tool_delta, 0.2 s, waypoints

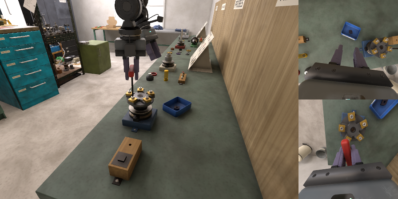R -59 199 516, 0 100 0, 100 0 4, 21. L 32 187 738, 42 87 -28, -56 0 -83, 36. Base. Camera 424, 1 50 87, 100 -1 0

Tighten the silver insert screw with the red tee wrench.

R501500500499501447479 L500500500 B500500500
